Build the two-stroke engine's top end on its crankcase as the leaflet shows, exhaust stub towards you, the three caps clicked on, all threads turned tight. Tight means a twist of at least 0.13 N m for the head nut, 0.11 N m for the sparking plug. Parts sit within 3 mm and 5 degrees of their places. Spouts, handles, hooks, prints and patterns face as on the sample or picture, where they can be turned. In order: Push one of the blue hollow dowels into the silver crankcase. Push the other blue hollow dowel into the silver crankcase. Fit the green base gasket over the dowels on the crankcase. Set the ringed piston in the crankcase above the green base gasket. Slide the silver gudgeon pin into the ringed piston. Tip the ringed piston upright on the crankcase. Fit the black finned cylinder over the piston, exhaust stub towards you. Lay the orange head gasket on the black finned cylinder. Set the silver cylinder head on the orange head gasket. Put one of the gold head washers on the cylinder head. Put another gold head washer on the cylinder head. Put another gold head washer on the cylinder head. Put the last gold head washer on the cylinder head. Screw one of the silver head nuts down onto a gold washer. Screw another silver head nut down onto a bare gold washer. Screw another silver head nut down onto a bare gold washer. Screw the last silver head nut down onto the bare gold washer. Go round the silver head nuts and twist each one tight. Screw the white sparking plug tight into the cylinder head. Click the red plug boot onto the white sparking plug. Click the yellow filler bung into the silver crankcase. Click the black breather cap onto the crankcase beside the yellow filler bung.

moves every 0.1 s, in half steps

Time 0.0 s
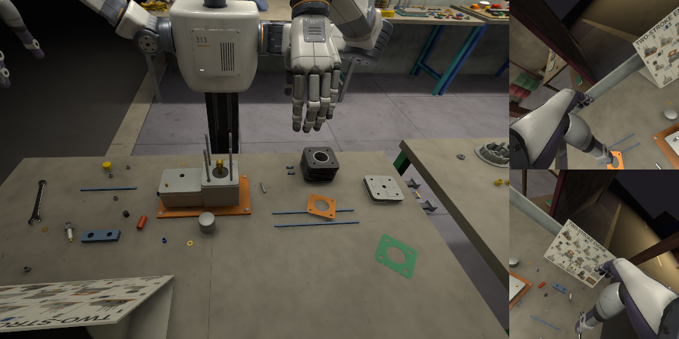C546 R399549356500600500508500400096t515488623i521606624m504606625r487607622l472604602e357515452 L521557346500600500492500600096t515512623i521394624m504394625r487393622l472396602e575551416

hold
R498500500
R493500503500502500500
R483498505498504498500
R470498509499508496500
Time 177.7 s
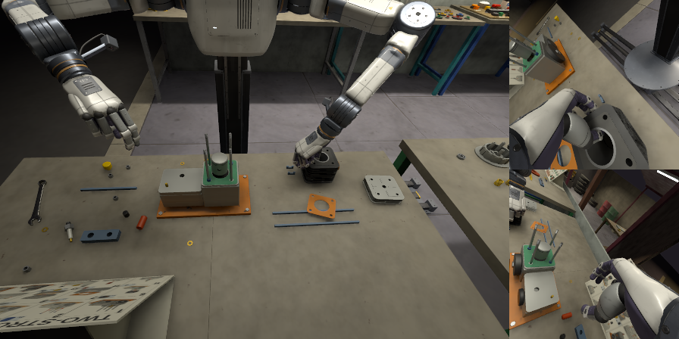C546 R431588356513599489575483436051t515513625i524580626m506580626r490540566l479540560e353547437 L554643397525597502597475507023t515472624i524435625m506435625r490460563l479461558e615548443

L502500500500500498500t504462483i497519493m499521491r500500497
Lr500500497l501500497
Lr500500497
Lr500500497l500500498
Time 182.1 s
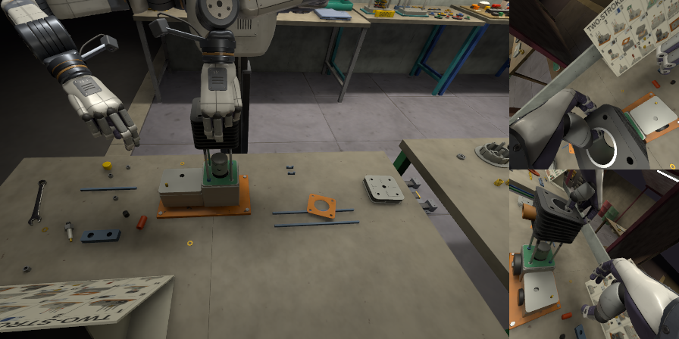C546 R431588355513599489575483436051t515513625i524580626m506580626r490540566l479540560e353546437 L483580358498597525492475597023t515472624i522434625m505434626r490457556l478458551e557513404

L499510504510504500500
L499514504
L499510504508502499500
L499508504
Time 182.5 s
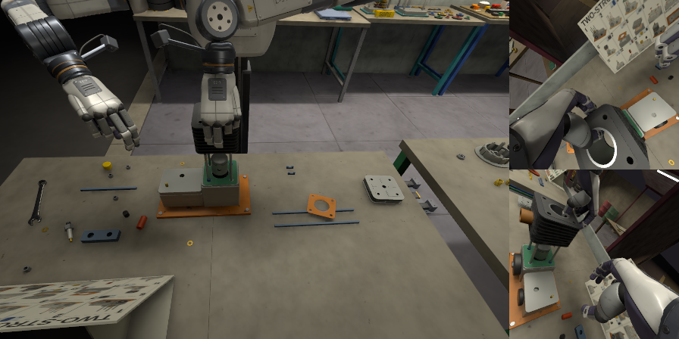C546 R431588355513599489575483436051t515513625i524580626m506580626r490540566l479540560e353546437 L482585359499596529494471596023t515472624i522434625m505434626r490457556l478458551e557516404

L500504502
L500504500
L502502502
L502498502
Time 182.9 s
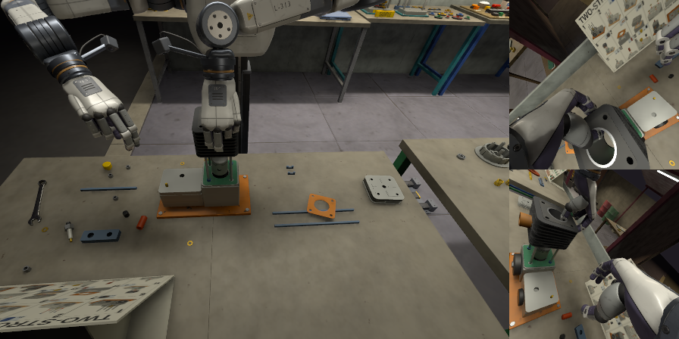C546 R431588355513599489575483436051t515513625i524580626m506580626r490540566l479540560e353546437 L482588359499596529495471595023t515472624i522434625m505434626r490457556l478458551e557518403

hold
hold
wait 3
L501488504
Lt502463483
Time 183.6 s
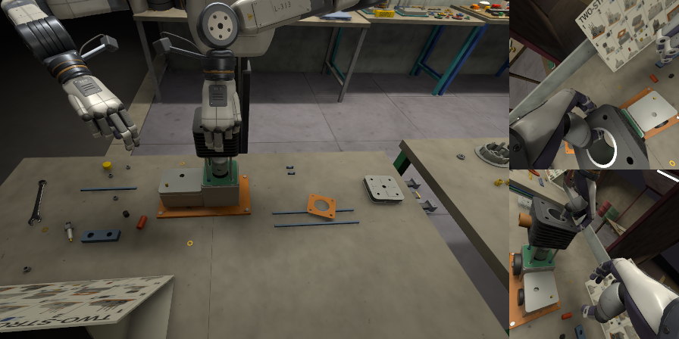C546 R431588355513599489575483436051t515513625i524580626m506580626r490540566l479540560e353546437 L483588359499596529494471595023t515472624i522434625m505434626r490457556l478458551e557518403

hold
hold
L500512502
L500532502502500500500e495516495
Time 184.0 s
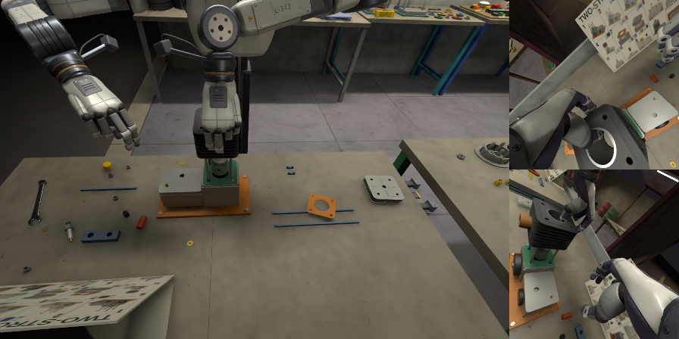C546 R431588355513599489575483436051t515513625i524580626m506580626r490540566l479540560e353546437 L483589359499596529494471596023t515472624i522434625m505434626r490457556l478458551e557519403

L499546504e495520495
L500540502502502500500e497520495
L500528502e497518495
L500514502502500500500e498510498
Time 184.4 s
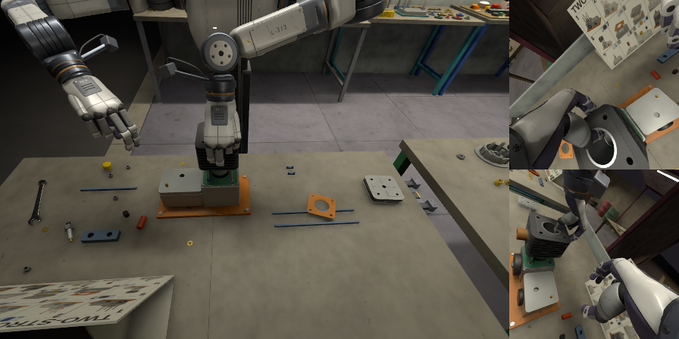C546 R431588355513599489575483436051t515513625i524580626m506580626r490540566l479540560e353546437 L482600359499596528495472596023t515472624i522434625m505434626r490457556l478458551e556523402

L500506502e496508497
L500506502e500504500
L500506502
L502510502
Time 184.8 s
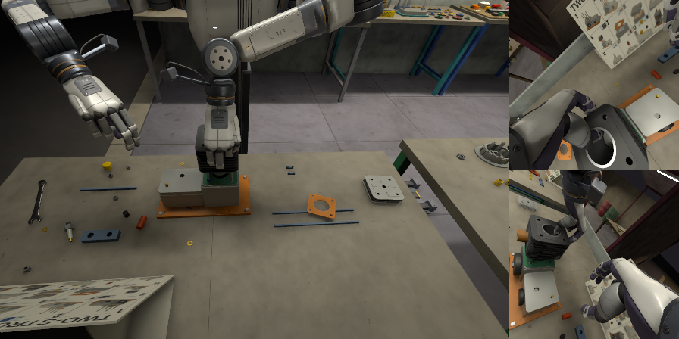C546 R431588356513599489575483436051t515513625i524580626m506580626r490540566l479540560e353546437 L482602359499596528495472596022t515472624i522434625m505435625r490457556l478458551e556524402

hold
hold
hold
L499500504
hold
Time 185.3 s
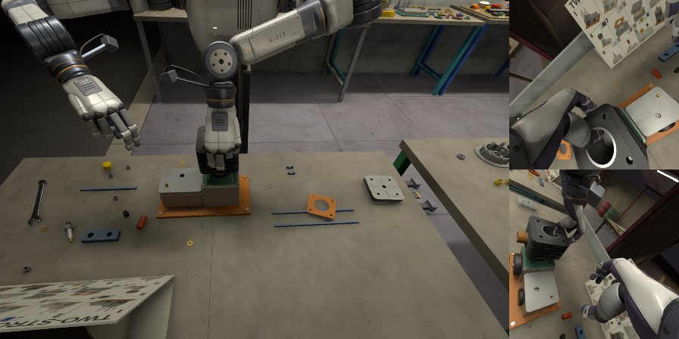C546 R431588355513599489575483436051t515513625i524580626m506580626r490540566l479540560e353546437 L483603359499596528495472596022t515472624i522434625m505435625r490457556l478458551e555525401

hold
L499508504
L499520504
L499528504
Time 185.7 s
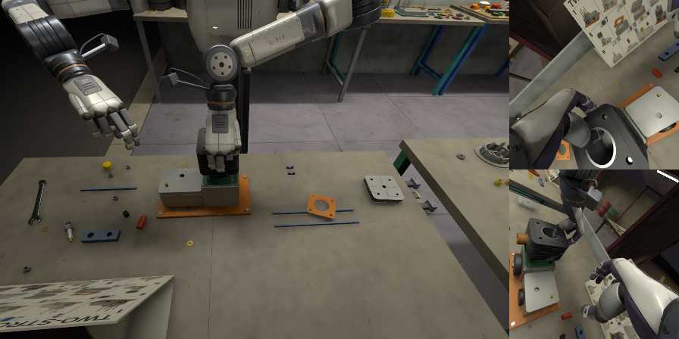C546 R432588356513599489575483436051t515513625i524580626m506580626r490540566l479540560e353546437 L483605359499596528495472596022t515472624i522434625m505435625r490457556l478458551e555526401

L497530504
L497532504
L499530504
L499522504
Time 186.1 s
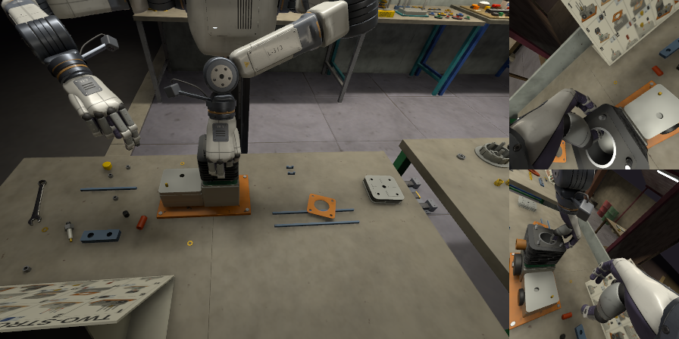C546 R431588355513599489575483436051t515513625i524580626m506580626r490540566l479540560e353546437 L482611359499596528495472596022t515472624i522435625m505435625r490457556l478458551e555529401

hold
L499502504502500500500
hold
hold
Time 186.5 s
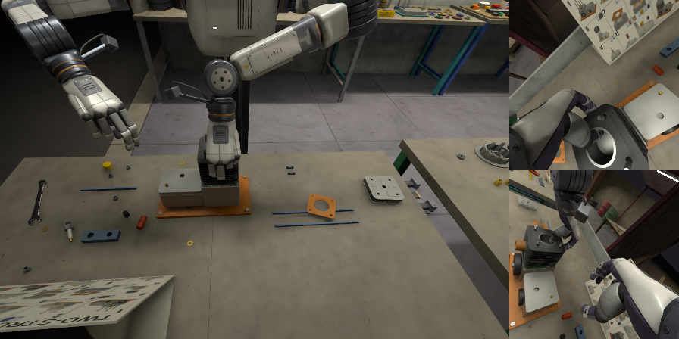C546 R431588355513599489575483436051t515513625i524580626m506580626r490540566l479540560e353546437 L482611359499596528495472596022t515472624i522434625m505434625r490457556l478458551e555530401

L499500504t501466485i499518494m500519492
L499504504t499473490i500514496m500515494
L499506504t498479493i500511497m500512496
L499508504t498483495i500509498m500510497
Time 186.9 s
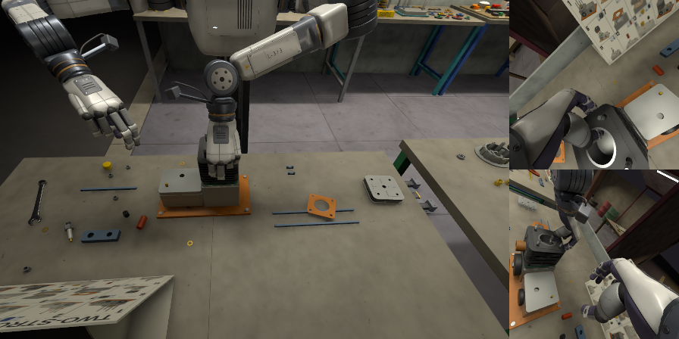C546 R432588356513599489575483436051t515513625i524580626m506580626r490540566l479540560e353546437 L483611359498596528494472596023t515472624i524434625m506434626r490457556l478458551e555530401

Lt497486496i499507498m500509497
L499510504t497488496i499506498m500508497
Lt497489497m500507497
Lt497489498i500505499m500507498
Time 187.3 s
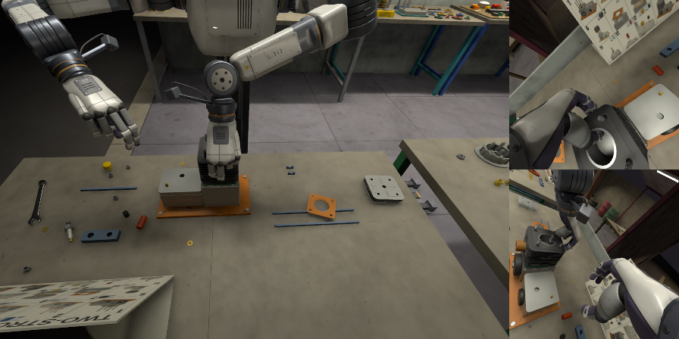C546 R431588356513599489575483436051t515513625i524580626m506580626r490540566l479540560e353546437 L482612359498596529494471596024t515473624i524434625m506434626r490457556l478458551e555531400

L499516506496502499500t498492498i500504499m500505498
Lt499497500i500501500m500502500
Lt501501500i500499500m500499500
Lt500503500i500497500m500497500
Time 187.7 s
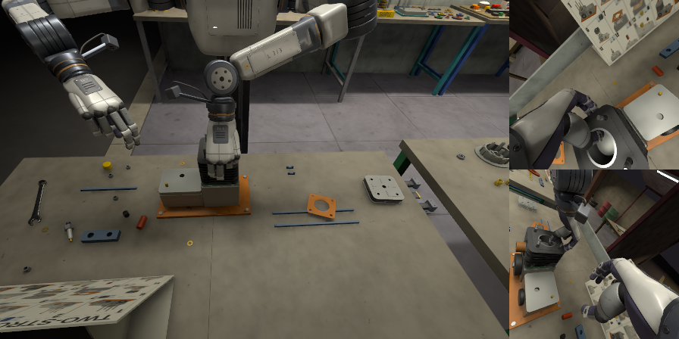C546 R431588356513598489575483436051t515513625i524580626m506580626r490540566l479540560e353546437 L482612359498596527495473596028t514475624i524433625m506433626r490457556l478458551e555531400

Lt501504500i500495500m500495500
Lt501507500i499493500m500491499r500502504l501502504
Lt501507500i500495500m500494499r500501504l500501503
Lt501507501i500498500r500502507l501502505
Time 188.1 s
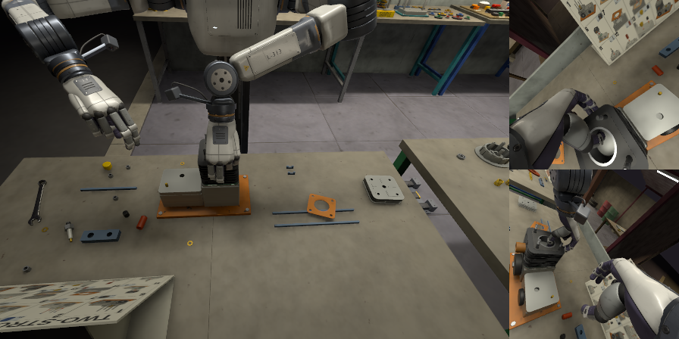C546 R431588356513599489575483436051t515513625i524580626m506580626r490540566l479540560e353546437 L482612359498596527495473596040t514481623i524426625m506425625r490458560l478459554e555531400

Lt501505501m500501500l500500503
Lm500501500r500500503l500500503
Lt502502501r500500502l500500502
Lr500500502
Lt502500501
L501510504r500500501l501500501
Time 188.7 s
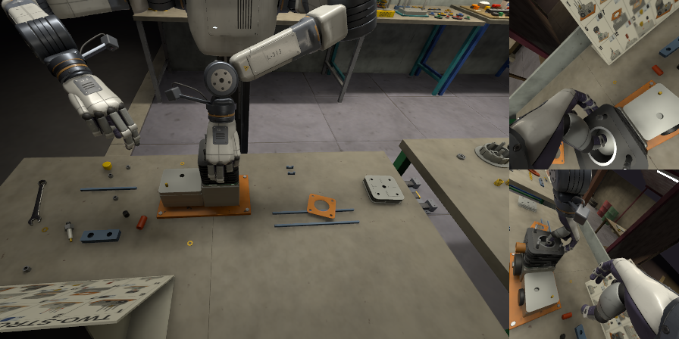C546 R431588356513598489575483436051t515513625i524580626m506580626r490540566l479540560e353546437 L482612359499596527495473596044t515485625i524426625m506426625r490460565l478460558e555531400

L501498504t501498500
L502488502e502482502
L500486500t500498500l500501501e500482502
L500492500t499497500e498496500
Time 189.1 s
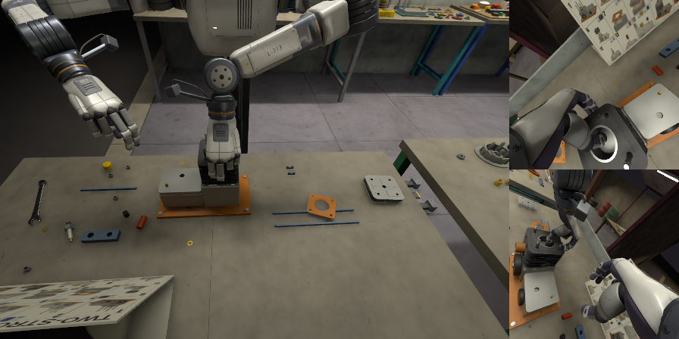C546 R431588356513599489575483436051t515513625i524580626m506580626r490540566l479540560e353546437 L482610359499596527495473596042t516483625i524426625m506426625r490460566l479461559e555529401

Le500500500
hold
hold
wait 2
L500500498
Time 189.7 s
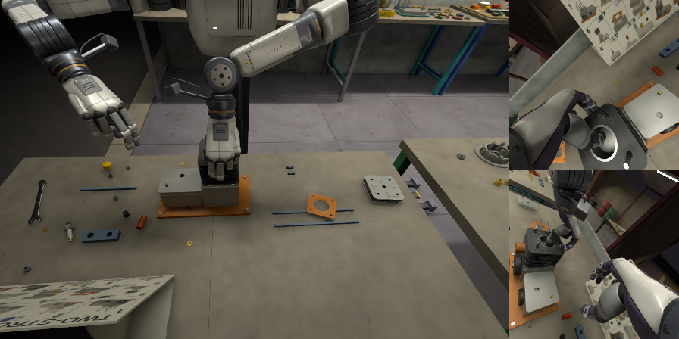C546 R431588356513599489575483436051t515513625i524580626m506580626r490540566l479540560e353546437 L482610359499596527495473596040t515481625i524426625m506426625r490460566l479461560e555529401

L500502498
L500502498
hold
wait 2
Lt500494499i500505500m500505500
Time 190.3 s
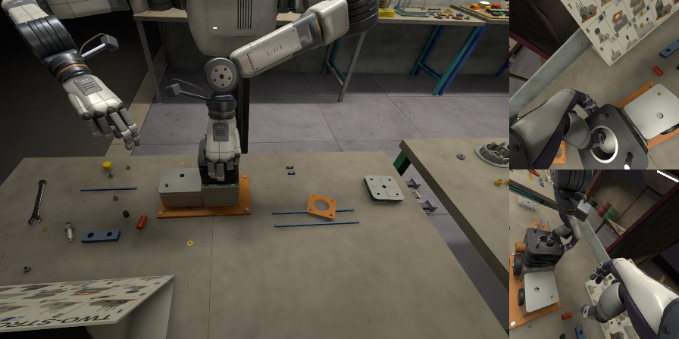C546 R431588356513599489575483436051t515513625i524580626m506580626r490540566l479540560e353546437 L482610359499596527495473596040t515481625i524426625m506426625r490460566l479461560e555529401

hold
Lt500495500i500505500m500505500
Lt500497500i500505500m500505500
Lt500497500i500503500m500505500
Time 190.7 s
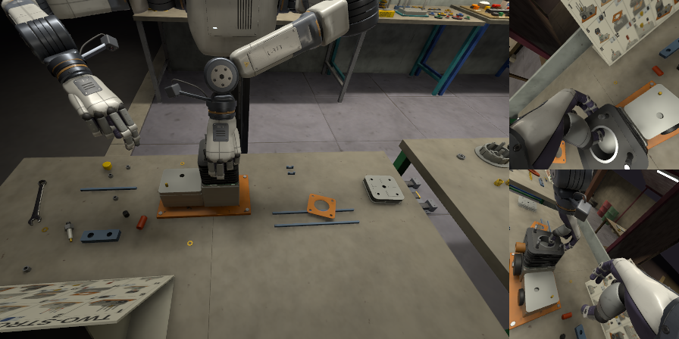C546 R431588356513599489575483436051t515513625i524580626m506580626r490540566l479540560e353546437 L483610359499596527495473596028t515474624i524431626m506432625r490460566l479461560e555529401

Lt500496500i499500500m500499500
Lt500499500i500502500m500501500
Lt501485496i499510498m500508497r500500499l500499499
Lt503472490i498518495m499516494r500500497l501500497
